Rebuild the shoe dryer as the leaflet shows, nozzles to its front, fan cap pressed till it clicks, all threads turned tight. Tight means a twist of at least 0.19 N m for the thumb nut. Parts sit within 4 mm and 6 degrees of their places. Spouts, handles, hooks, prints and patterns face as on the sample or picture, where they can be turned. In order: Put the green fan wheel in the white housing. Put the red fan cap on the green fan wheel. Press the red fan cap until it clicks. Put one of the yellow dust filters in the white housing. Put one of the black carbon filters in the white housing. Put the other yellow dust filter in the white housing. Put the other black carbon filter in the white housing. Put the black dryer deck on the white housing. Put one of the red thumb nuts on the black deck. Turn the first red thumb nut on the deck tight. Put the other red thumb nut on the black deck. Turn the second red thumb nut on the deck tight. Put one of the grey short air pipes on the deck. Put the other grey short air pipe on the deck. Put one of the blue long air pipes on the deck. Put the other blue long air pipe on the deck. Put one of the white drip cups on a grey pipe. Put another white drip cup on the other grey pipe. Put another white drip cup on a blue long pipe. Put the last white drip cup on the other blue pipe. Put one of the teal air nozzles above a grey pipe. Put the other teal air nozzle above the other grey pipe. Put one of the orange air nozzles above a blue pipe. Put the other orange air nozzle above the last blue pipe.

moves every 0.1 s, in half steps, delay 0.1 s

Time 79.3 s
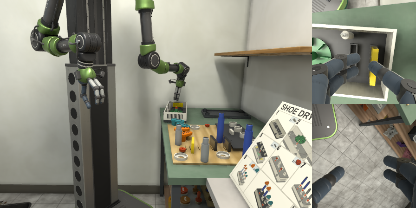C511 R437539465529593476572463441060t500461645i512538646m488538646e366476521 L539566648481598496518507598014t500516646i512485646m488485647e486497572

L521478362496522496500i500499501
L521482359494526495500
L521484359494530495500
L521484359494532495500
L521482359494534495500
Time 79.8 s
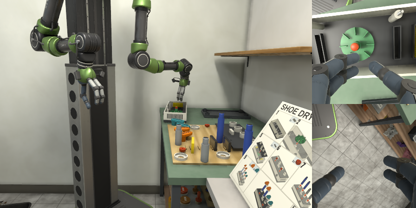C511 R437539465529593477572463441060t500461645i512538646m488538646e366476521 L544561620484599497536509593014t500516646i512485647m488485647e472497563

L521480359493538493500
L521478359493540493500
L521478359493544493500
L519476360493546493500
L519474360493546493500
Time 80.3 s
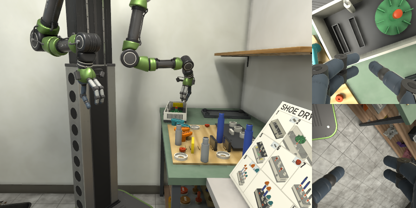C511 R437539465529593477572463441060t500461645i512538646m488538646e366476521 L548557591487599498562509578014t500516646i512485647m488485647e459494566

L518472362493546493500
L518470362494546495500
L516470361494548495500
L518470359494546495500
L519472358494544495500
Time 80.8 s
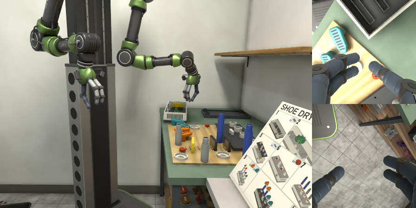C511 R437539465529593477572463441060t500461645i512538646m488538646e366476521 L552551562491600499584508553014t500516646i512485647m488485647e459494575

L519474358494542495500
L519476358496538496500
L519480358497536494500
L520482356497532494500
L520486356498528496500
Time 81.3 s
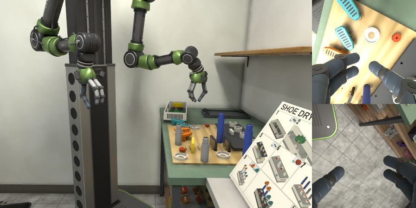C511 R437539465529593477572463441060t500461645i512538646m488538646e366476521 L555546536494600499595506531014t500516646i512485647m488485647e468496578

L520488356498526496500
L520492356498522496500
L519496358498520496500
L519500358498518496500
L519510360498514496500
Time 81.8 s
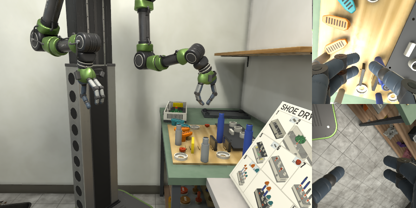C511 R437539465529593477572463441060t500461645i512538646m488538646e366475521 L560545507497600500599503514014t500516646i512485647m488485647e484498568

L519522363498512496500
L516546376498510496500
L512572395
L508596432500504497500
L504608466
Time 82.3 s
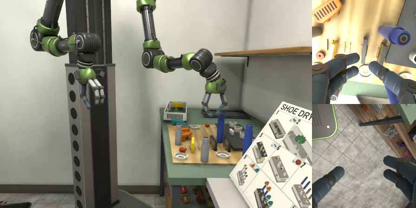C511 R437539465529593477572463441060t500461645i512538646m488538646e366475521 L564556479500600500600500506014t500516646i512485647m488485647e497494549

L500596492
L499574501
L499542504
L499520504
L499506501
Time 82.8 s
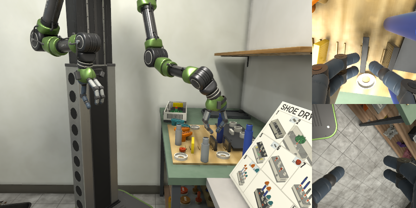C511 R437539465529593477572463441060t500461645i512538646m488538646e366475521 L564570478500600500600500506014t500516646i512485647m488485647e499493546

hold
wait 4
L499498504
hold
hold
hold
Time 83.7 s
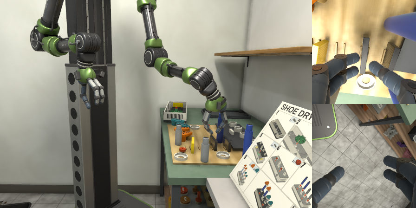C511 R437539465529593477572463441060t500461645i512538646m488538646e366476521 L564570478500600500600500506014t500516646i512485647m488485647e499493546

L499512501500502500500t500502500i500498500m500498500
L500526503
L500536503
L500540503
L500532500
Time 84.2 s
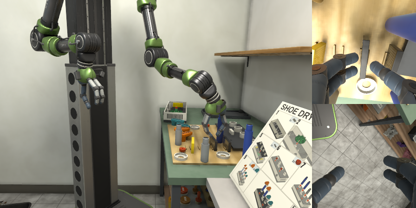C511 R437539465529593477572463441060t500461645i512538646m488538646e366476521 L564574478500600500600500505018t500518646i512483647m488483647e499493546

L500524500
hold
L499506501
hold
hold
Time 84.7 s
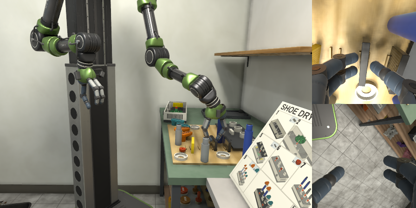C511 R437539465529593477572463441060t500461645i512538646m488538646e366475521 L564579478500600500600500505018t500518646i512483647m488483647e500492544

hold
L499500501t500495500i500506500m500506500
hold
L499502501t500495500i500506500m500506500
Lt500495500i500506500m500506500
Lt500498499i500502499m500502499
L499498501t500495498i500504498m500504498
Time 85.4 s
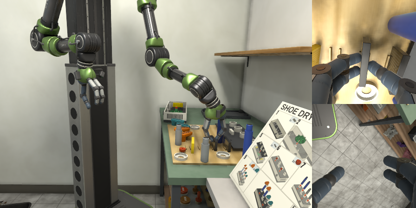C511 R437539465529593477572463441060t500461645i512538646m488538646e366475521 L564579478500600500600500505008t500514646i512488648m488488648e500492544

L499484501t500492496i500506497m500506497
L499462501
L499428501t500492497i500506498m500507498
L499398504m500507497
L499376510
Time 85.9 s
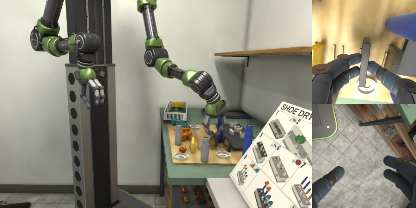C511 R437539465529593477572463441060t500461645i512538646m488538646e366476521 L564570478500600500600500505007t500513645i512488647m488489647e498494547

L495368523i500507497
L492380553500498500500
L488400584500496500500
L487432615500492500500
L485460632499490501500
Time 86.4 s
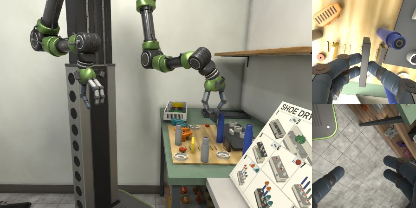C511 R437539465529593477572463441060t500461645i512538646m488538646e366476521 L563547490501600499600499507007t500513645i512489647m488489647e492496557

L484484642499486501500
L484498645500484500500
L484506645500482500500
L487510645500478500500
L488512644500474500500
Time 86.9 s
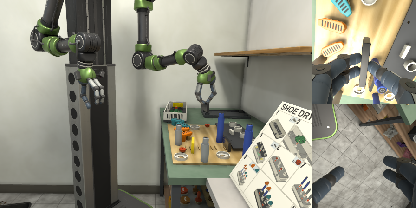C511 R437539465529593477572463441060t500461645i512538646m488538646e366476521 L560545516500600498599500517007t500513645i512489647m488489647e481497571

L491512643500472500500
L494512643501470501500
L496512643501466501500
L499512643501462501500
L501514644501460499500
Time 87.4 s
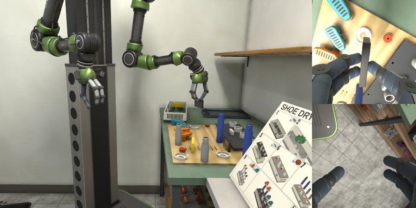C511 R437539465529593477572463441060t500461645i512538646m488538646e366476521 L558548549500600498592501540007t500513645i512489647m488489647e464495578

L504514644501460499500
L502514646501460499500
L498512644501458501500
L492510645501458501500
L485510644501458501500
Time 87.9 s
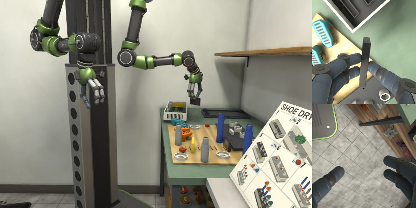C511 R437539465529593477572463441060t500461645i512538646m488538646e366475521 L558551579500600497576502565007t500513645i512489647m488489647e459494569

L477508641501458501500
L465508639501458501500
L455506638501458501500
L447504635501460501500
L438502633501460501500
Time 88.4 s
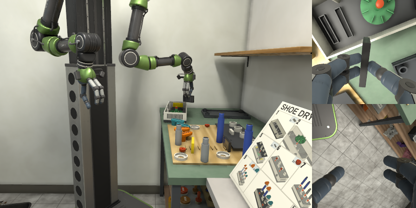C511 R437539465529593477572463441060t500461645i512538646m488538646e366475521 L551552607500600496554503584007t500513645i512489647m488489647e462495560

L431502626501460501500
L425502624503460503500
L422504621502460504500
L422504621502462504500
L423510617500466503500
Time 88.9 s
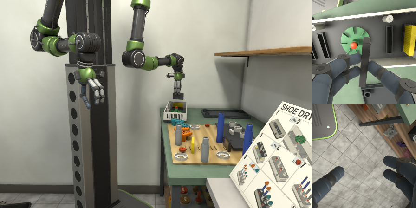C511 R437539465529593477572463441060t500461645i512538646m488538646e366476521 L536553633500600496528504596007t500513645i512489647m488489647e471496556

L430516606500470503500
L450528576501480501500
L472536545501488501500
L489530517
hold
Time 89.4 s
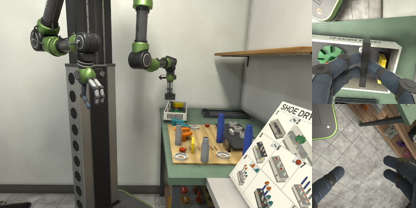C511 R437539465529593477572463441060t500461645i512538646m488538646e366476521 L526558647500600496515504599007t500513645i512489647m488489647e477497560

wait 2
L500500500
hold
L507500498
L520500496500500497500
L536504493500500494500
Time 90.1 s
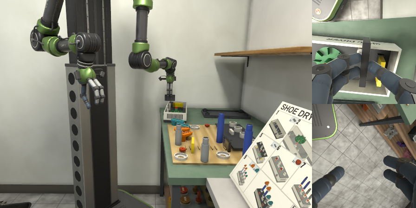C511 R437539465529593477572463441060t500461645i512538646m488538646e366476521 L526559648500600496514504599007t500513645i512489647m488489647e477497560

L552510491501500493500
L559520489501500490500
L558534490501500490500
L545544492
L531550493500500494500
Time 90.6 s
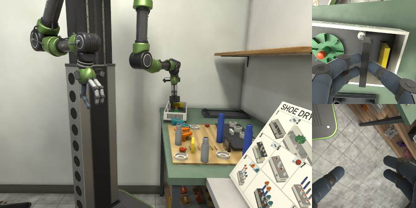C511 R437539465529593477572463441060t500461645i512538646m488538646e366476521 L537563646505600497514503599007t500513645i512489647m488489647e479497563

L518546495
L510536498
L503524500
L500514500
L499508499
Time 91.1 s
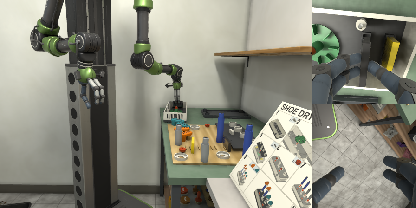C511 R437539465529593477572463441060t500461645i512538646m488538646e366476521 L540571645507600496515503599007t500513645i512489647m488489647e480497565

hold
L499504499
L499506499
L497506500
L494504500
